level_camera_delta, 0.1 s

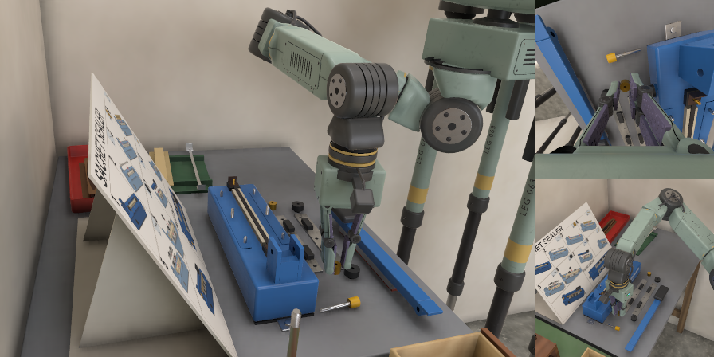R 129 378 605, 1 100 1, -100 1 -7, 14. Base. Camera 1201, 3 40 92, 100 -7 0

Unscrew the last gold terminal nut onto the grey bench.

R503531500499510501497
